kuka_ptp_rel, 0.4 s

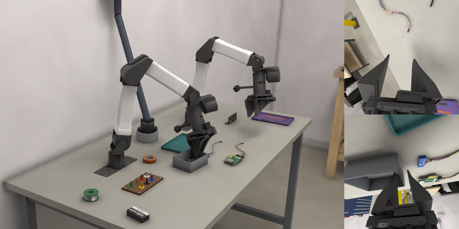R joints 48 8 115 42 110 53, 302 -74 35, 41 -6 -91, 14 99 -1, 28. L joints -10 8 99 62 70 44, 392 271 126, 24 -30 -92, -74 55 -37, 59. Camera 1037 -1504 720, -49 81 -31, 85 52 2

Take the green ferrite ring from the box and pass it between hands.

R: PTP_REL {A1 -0.52, A2 -1.24, A3 -5.27, A4 7.07, A5 -0.83, A6 -0.13}
L: PTP_REL {A1 5.75, A2 3.52, A3 -5.25, A4 1.37, A5 1.66, A6 -3.10}
L: GRIP(54.0)
